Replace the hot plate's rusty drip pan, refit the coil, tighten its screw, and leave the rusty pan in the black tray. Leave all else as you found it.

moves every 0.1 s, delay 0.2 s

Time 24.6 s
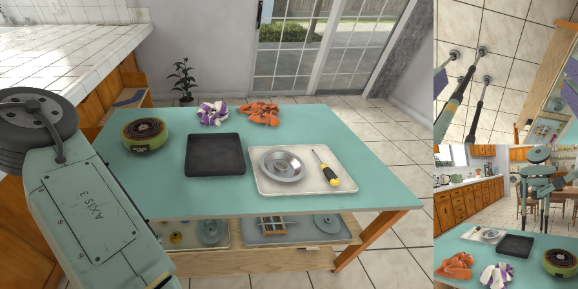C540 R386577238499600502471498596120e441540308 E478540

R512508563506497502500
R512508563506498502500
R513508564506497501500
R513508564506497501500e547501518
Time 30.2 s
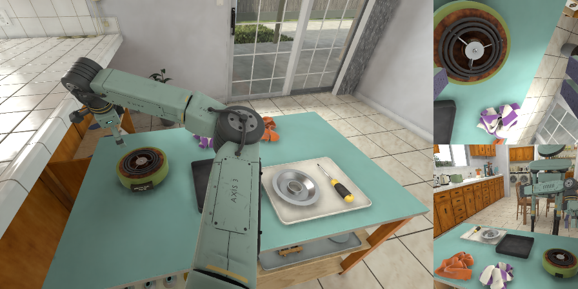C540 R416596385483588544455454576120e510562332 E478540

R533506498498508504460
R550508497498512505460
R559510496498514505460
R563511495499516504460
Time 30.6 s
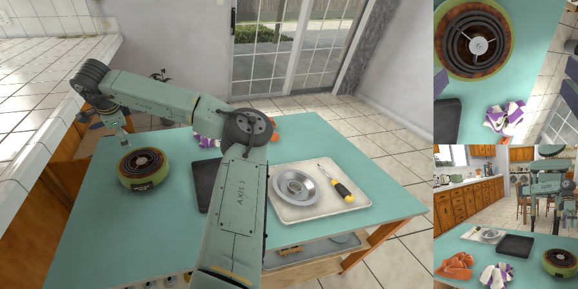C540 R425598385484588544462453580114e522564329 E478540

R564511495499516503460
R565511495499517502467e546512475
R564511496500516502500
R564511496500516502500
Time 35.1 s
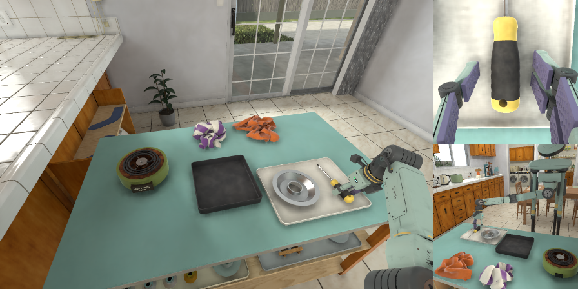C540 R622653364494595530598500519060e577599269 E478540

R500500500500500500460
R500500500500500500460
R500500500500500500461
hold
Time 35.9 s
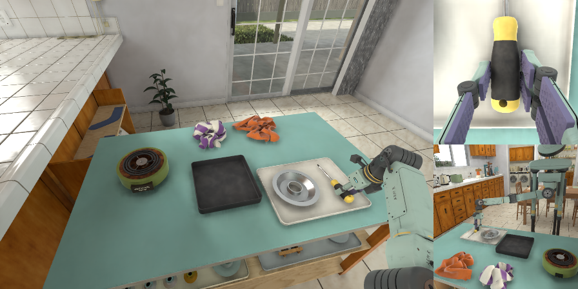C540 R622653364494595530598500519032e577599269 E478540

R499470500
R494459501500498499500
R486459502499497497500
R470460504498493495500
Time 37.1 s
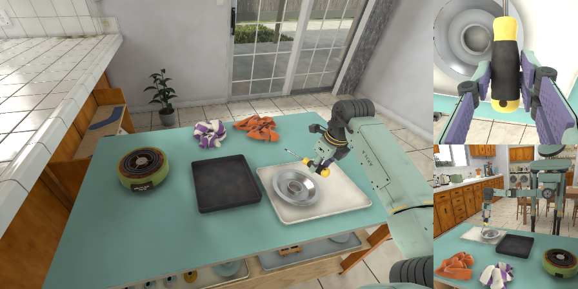C540 R582621369508598519585484550032e579582271 E478540

R438487508494486492500
R437487508493486492500e483471534
R440488507492486493500e479460533
R440488507492486494500e474460535
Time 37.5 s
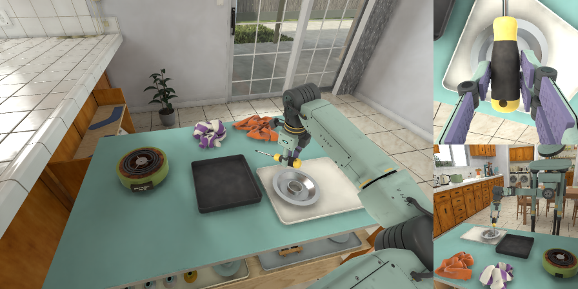C540 R555616372517598512570480569032e574572284 E478540

R439488507491486494500e467460537
R440488507491486494500e464469537
R440488507492486494500e461480538
R438489507491485494500
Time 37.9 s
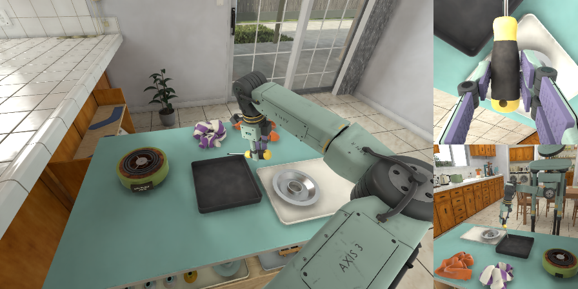C540 R530611376525597503552484584032e561556299 E478540

R439492507491486494500
R440503507491487495500
R444515507492488496500e451498532
R453521506493490496500e456499525
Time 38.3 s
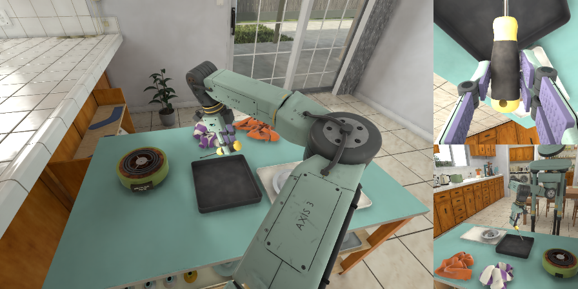C540 R504608379534594496532492594032e541553316 E478540

R462520505496492497500
R471517504
R475515504
R477511504500500501500
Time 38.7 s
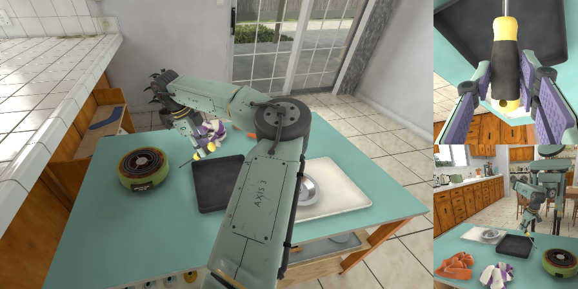C540 R485616381540591493519500598032e526555325 E478540

R476508504
R478498504500500503500
R480488504501500505500
R480481504503500511500
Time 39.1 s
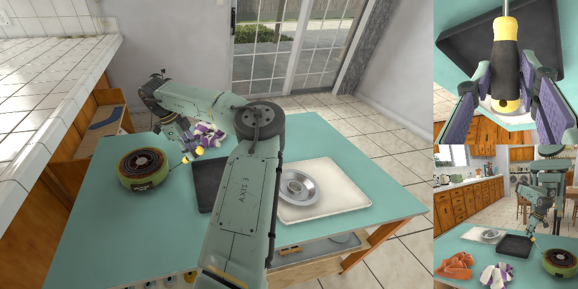C540 R475620383539592492519500598032e518557328 E478540

R479481504504500516500
R480483504503500519500
R479485504503500521500
R477486505505500524500
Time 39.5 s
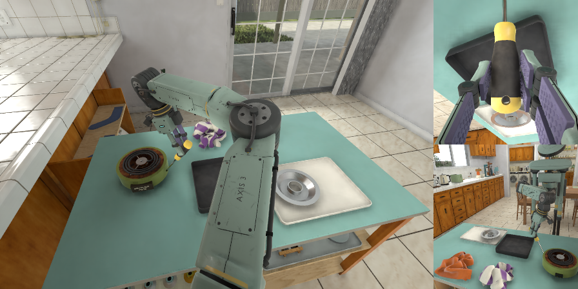C540 R467613385524597496519500598031e520556327 E478540

R479487504505500525500
R484491503504500522500
R489493502503502517500
R495490501500513510500
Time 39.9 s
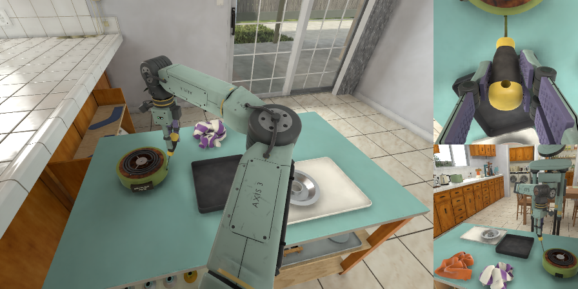C540 R458608386492600502519500598031e530560325 E478540

R499484500497526504500
R502477500494539499500e493485500
R502474500492547498500e489483501
R497477501491552497500
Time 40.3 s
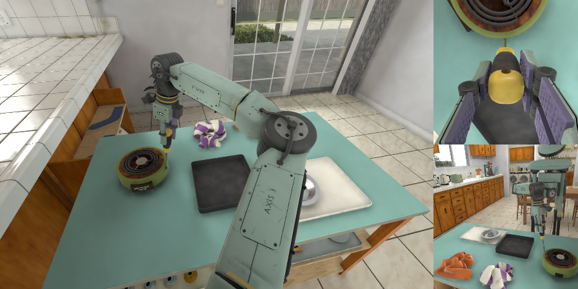C540 R456602387482598504543504590031e531558323 E478540

R490483502492552497500
R480489503493554498500
R473495505494553498500
R468498506494554497500
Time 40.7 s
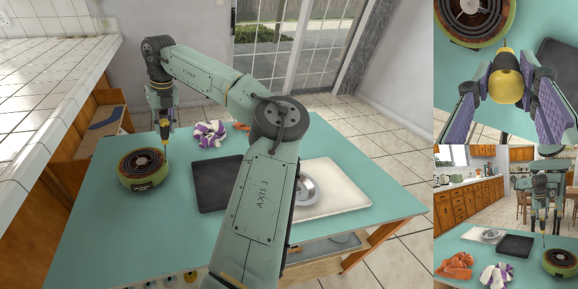C540 R454593387489599503593510535031e523550324 E478540

R468500506495553497500
R467500506497554498500
R468501506498554498500
R467501506498554497500
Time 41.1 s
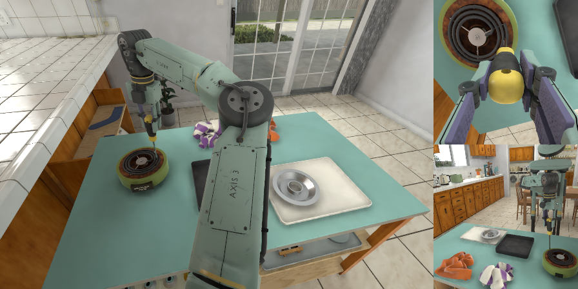C540 R441593390494600501591506458031e507546327 E478540

R468502506498553497500
R474502505499544498500
R480501504500535498500
R489500502500520499500
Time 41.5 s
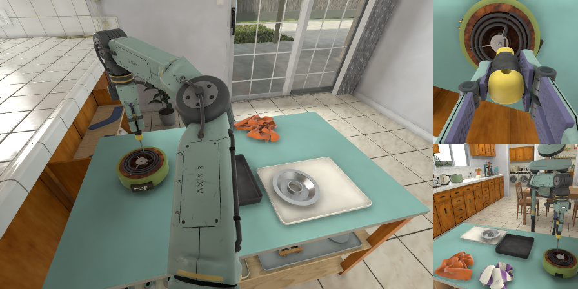C540 R427594392499600500536501407031e489546329 E478540

hold
R500500500
hold
R500501500
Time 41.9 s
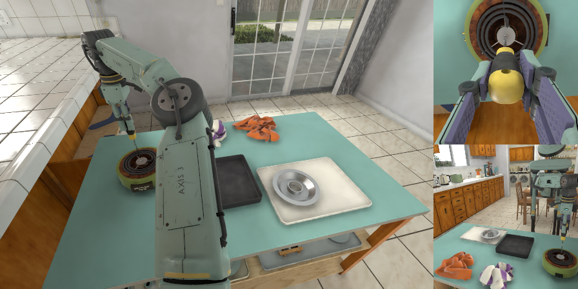C540 R423594393500600500512500401031e485546328 E478540

R501503499
R501505498
R501506498
R501507499
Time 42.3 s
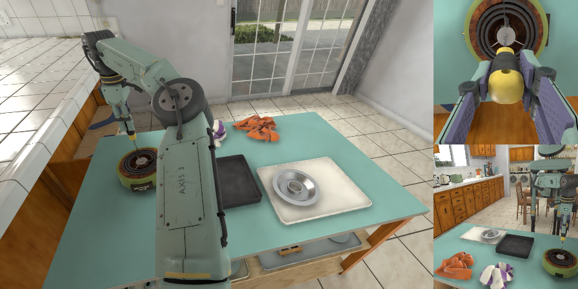C540 R423595393500600500512500401031e486546329 E478540

R500508500
R499507500500496500500
R500506500500476500500
R500506501499455500500
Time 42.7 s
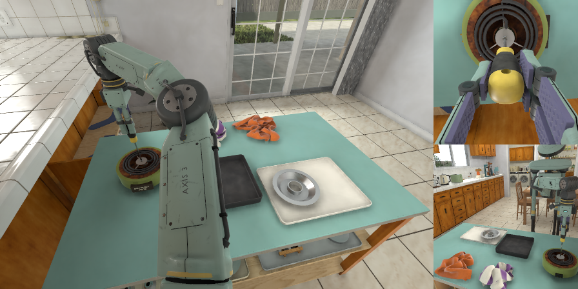C540 R423597393500600500513500401031e486547329 E478540

R501506501499444500500
R500506500499440500500
R500506501499439500500
R500506501499441500500
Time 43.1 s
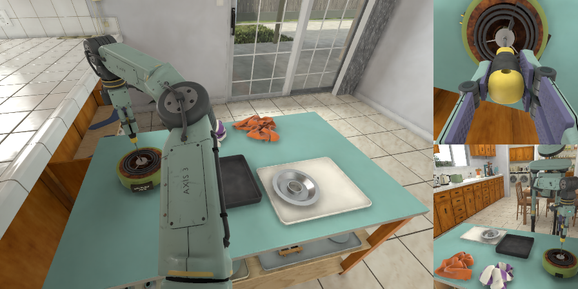C540 R424597393500600501569500428031e487549330 E478540

R500506501499441500500
R500506501499439500500
R499506501499440500500
R499506501499440500500
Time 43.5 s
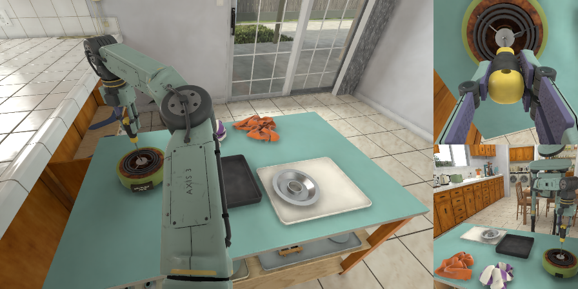C540 R424597393500600500599500516031e487551331 E478540

R499506500499440500500
R499506500499440500500
R499506500499440500500
R499506501499442500500
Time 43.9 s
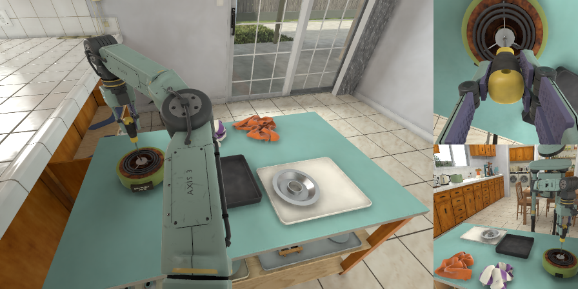C540 R423597394500600501552499586031e486553331 E478540

R499506500499441500500
R499506500499441500500
R499506500499440500500
R499506500499441500500
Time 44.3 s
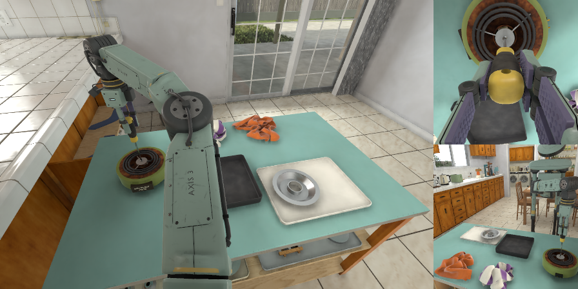C540 R423597394500600501480499598031e486554332 E478540

R500506500499440500500
R500506500499440500500
R500506500499442500500
R500506500499445500500
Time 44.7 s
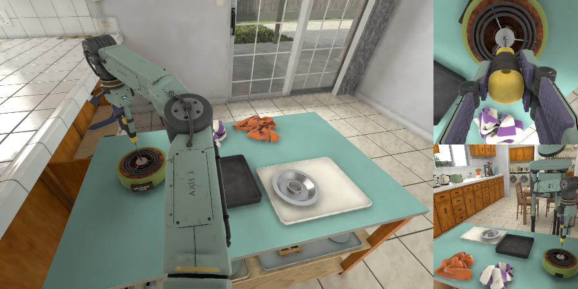C540 R423597393500600500413500549031e486555332 E478540

R500506500499463500500
hold
hold
hold
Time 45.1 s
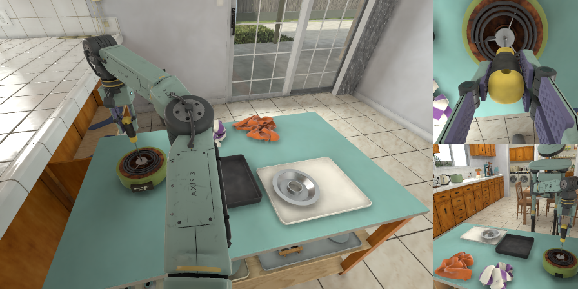C540 R423597393500600500401500489031e486556332 E478540

R500500500
R499495500500503500500
R499494500500523500500
R500495500500545500500
R501498501500557500500
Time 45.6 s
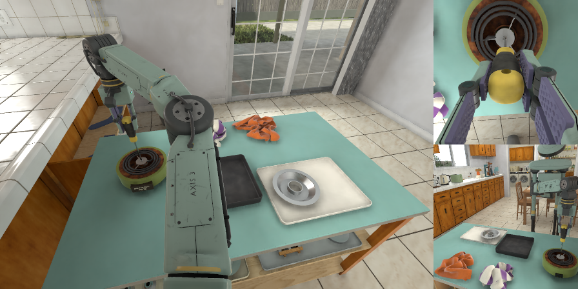C540 R423596393500600500400500493031e486555331 E478540

R501500501500558500500
R501500501500558500500
R501500501500559500500
R500500501500559500500
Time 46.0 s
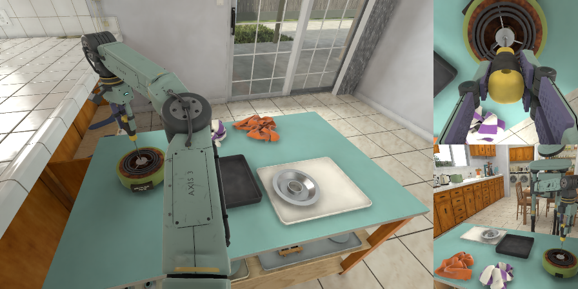C540 R423595393500600500434500575031e485554331 E478540

R500500500500559500500
R501499500500558500500
R501499500500558500500
R501500500500559500500
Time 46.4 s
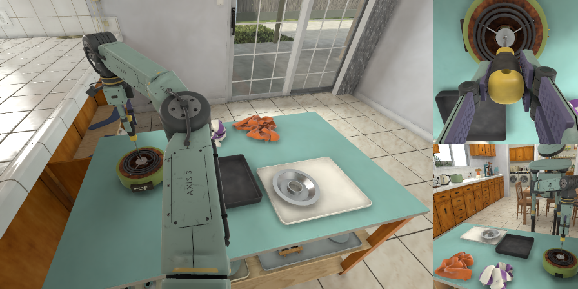C540 R423595393500600500503500600031e485553331 E478540

R501500499500558500500
R501500499500559499500
R500500499500558499500
R500500499500558500500
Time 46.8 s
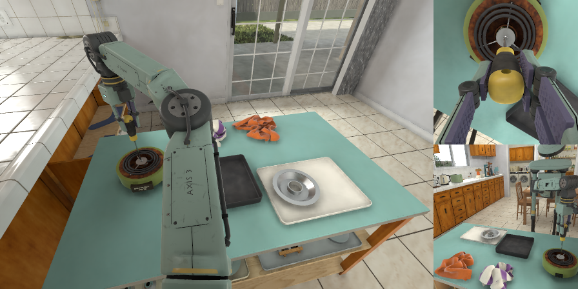C540 R424595393500600500577500563031e486551330 E478540

R500499499500558500500
R501499500500558500500
R499500499500558500500
R500500499500558499500
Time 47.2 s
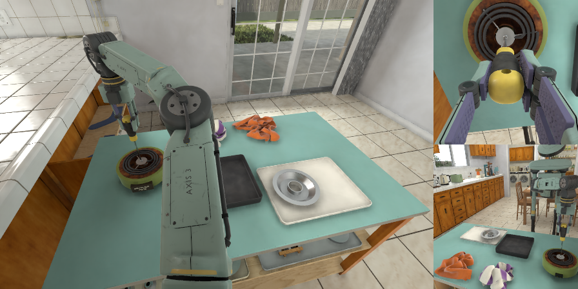C540 R424595393500600500598500483031e486550330 E478540

R500500499500559499500
R499500500500559500500
R499502500500555500500
R500505500500534500500
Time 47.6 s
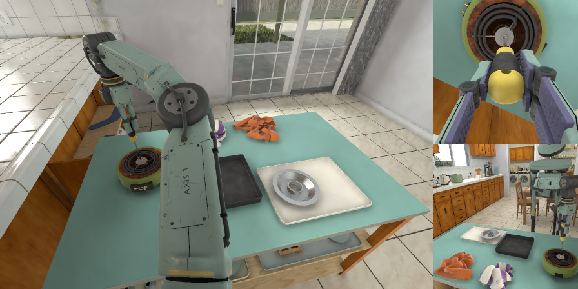C540 R424595393500600500552499414031e486548329 E478540

R500508500500509500500
R500506500500479500500
R500504500500454500500
R500504500500442500500
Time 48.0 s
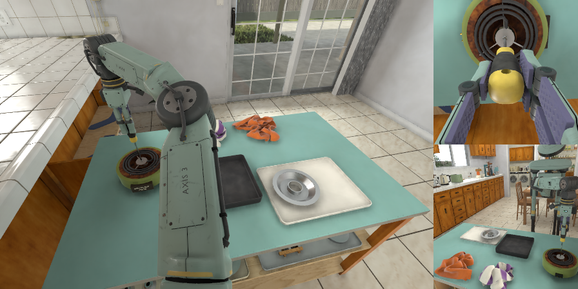C540 R423597393500600500517500402031e486548329 E478540

R500504501499441501500
R500504501499441500500
R500504501499441500500
R500504500500439500500
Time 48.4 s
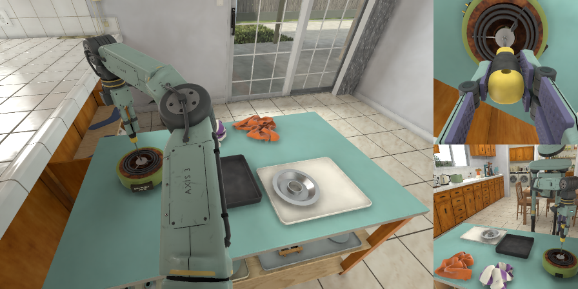C540 R424597393500600500583500444031e486550330 E478540

R500504500499441501500
R499504501499441500500
R499504501499440500500
R499504500499441500500
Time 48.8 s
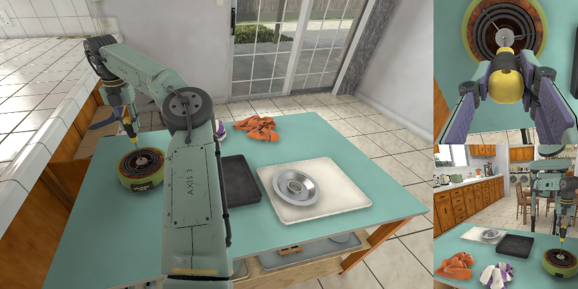C540 R424597393500600500593500537031e486552331 E478540

R499504500499440501500
R499504500499439501500
R499504500499441500500
R499504500499441500500
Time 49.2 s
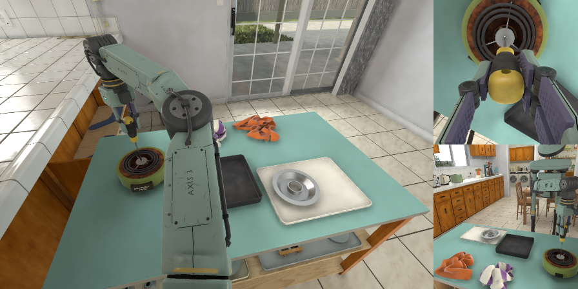C540 R423597394500600500542500591031e486554331 E478540

R499504500499441500500
R499504500499441500500
R499504500499441500500
R500504500499440500500
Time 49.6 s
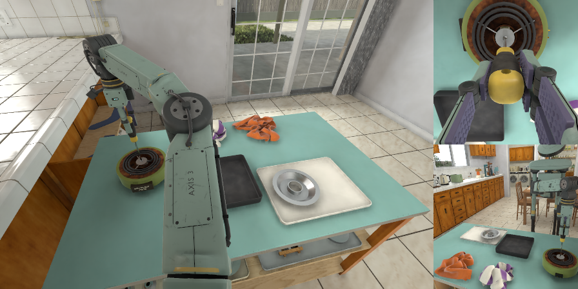C540 R423597393500600500460500592031e486555332 E478540

R500504499499440501500
R500504499499441500500
R500504500499444500500
R500504500499464500500
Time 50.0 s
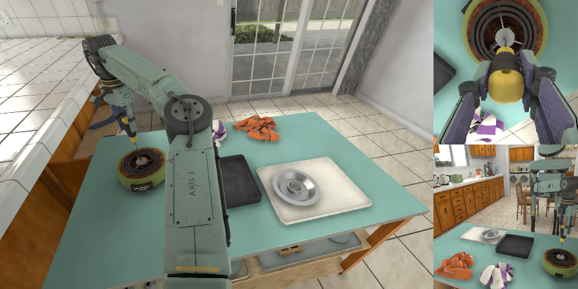C540 R423597393500600500404500530031e486556332 E478540

hold
hold
hold
R500499500500499500500
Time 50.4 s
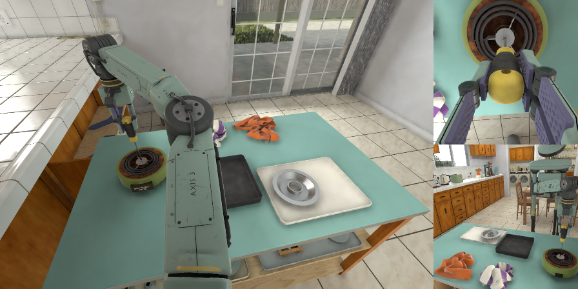C540 R423597393500600500401500488031e486556332 E478540

R500495500500503500500
R500494501500523500500
R500495501500545500500
R500499501500555500500
R500500501500559500500
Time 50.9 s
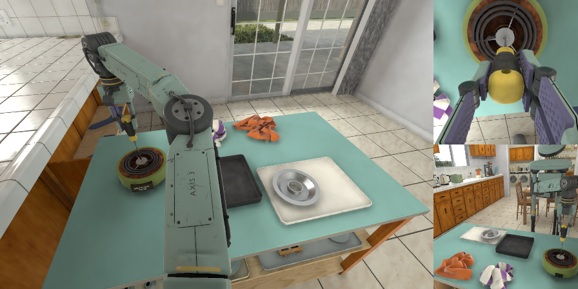C540 R423595393500600500401500510031e485555332 E478540

R501500500500559500500
R501499500500558500500
R501500500500559500500
R501500500500559500500
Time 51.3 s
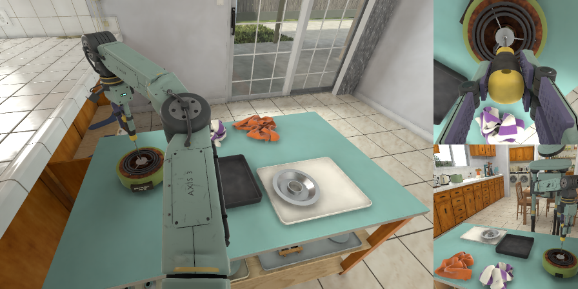C540 R423595393500600500442500582031e485554331 E478540

R501500500500558500500
R501499500500557500500
R500499500500559500500
R501500500500559500500
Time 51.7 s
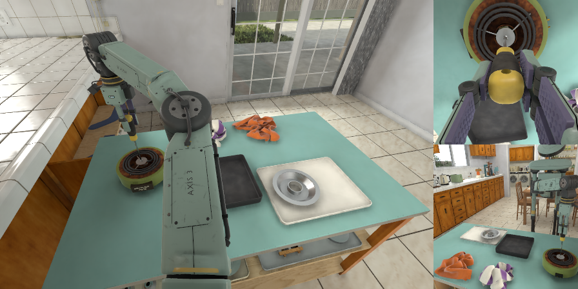C540 R423595393500600500534500594031e486553331 E478540

R501500499500559500500
R501500499500559499500
R500500499500558499500
R499500499500558500500
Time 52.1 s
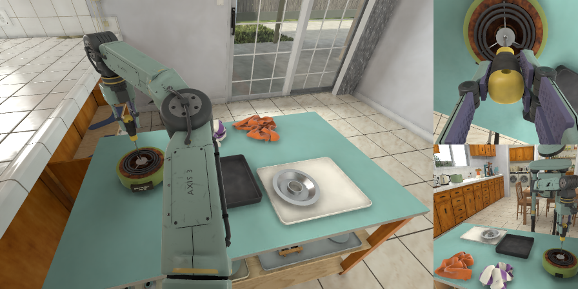C540 R424595393500600500589500545031e486551330 E478540

R499499499500559500500
R500499499500558500500
R500500499500559500500
R500500500500558500500
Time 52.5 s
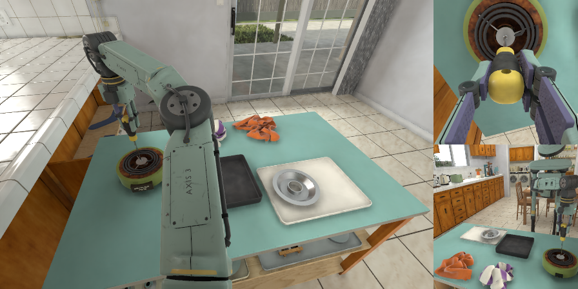C540 R424595393500600500593500462031e486550330 E478540

R499500500500558500500
R499502499500554499500
R500505499500534499500
R500508500500509500500
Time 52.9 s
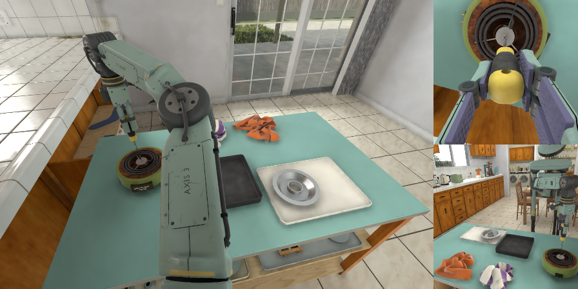C540 R423595393500600500533500406031e486548329 E478540

R501506500500479500500
R500504500499455500500
R500504501499444500500
R500504501499441500500
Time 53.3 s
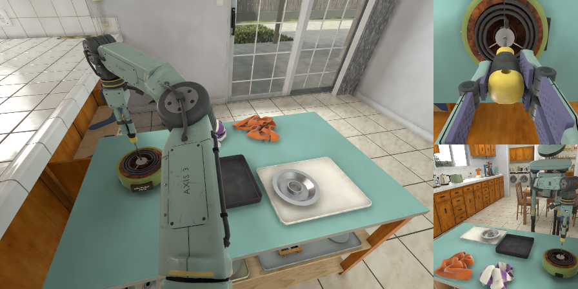C540 R423597393500600501535500406031e487549330 E478540

R500504500499441501500
R500504500499440501500
R500504501499440500500
R500504501499440500500
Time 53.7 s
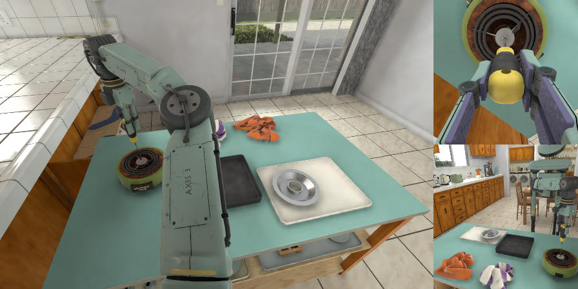C540 R424597393500600500593500463031e487551330 E478540

R500504501499440500500
R500504500499440501500
R499504500499440500500
R499504500499440500500
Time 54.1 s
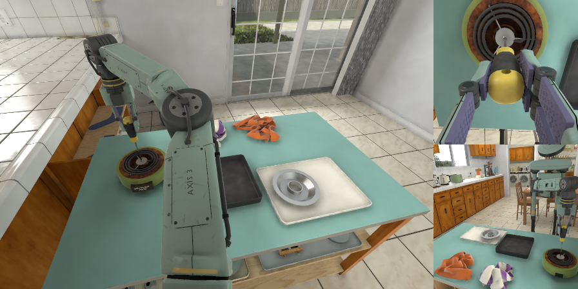C540 R424597393500600500589500547031e487553331 E478540

R499504500499441500500
R499504500499440500500
R499504500499440500500
R499504500499439500500
